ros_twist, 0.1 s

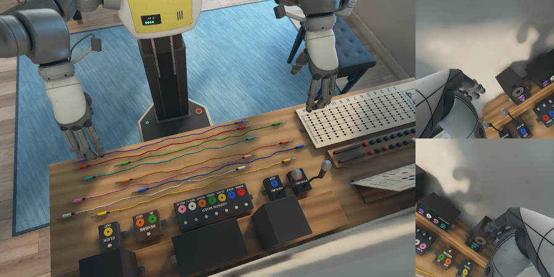R 587 -256 529, 0 0 -100, 100 0 0, 104, tips 9 -10 133, 25 112 135, 7 113 135, -11 113 131. L 614 277 558, 0 0 -100, -100 0 0, 104, tips 9 10 133, 24 -113 135, 6 -109 135, -11 -113 131. Base. Camera 947 -97 1074, -44 16 -88, 28 96 4

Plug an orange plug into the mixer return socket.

right_twist: {linear: {x: 0.004, y: 0.000, z: -0.002}, angular: {x: 0.00, y: 0.00, z: 0.00}}
right_gripper: {position: 0.104}
right_thumb: {thumb_x: 0.000, thumb_y: 0.000, thumb_z: 0.000}
right_index: {index_x: 0.000, index_y: 0.000, index_z: 0.000}
right_middle: {middle_x: 0.000, middle_y: 0.000, middle_z: 0.000}
right_ring: {ring_x: 0.000, ring_y: 0.000, ring_z: 0.000}
left_twist: {linear: {x: 0.004, y: 0.000, z: -0.002}, angular: {x: 0.00, y: 0.00, z: 0.00}}
left_gripper: {position: 0.078}
left_thumb: {thumb_x: 0.000, thumb_y: 0.000, thumb_z: 0.000}
left_index: {index_x: -0.026, index_y: 0.000, index_z: 0.000}
left_middle: {middle_x: 0.004, middle_y: 0.199, middle_z: -0.193}
left_ring: {ring_x: 0.004, ring_y: 0.262, ring_z: -0.202}
cmd_vel: {linear: {x: 0.000, y: 0.000}, angular: {z: 0.00}}
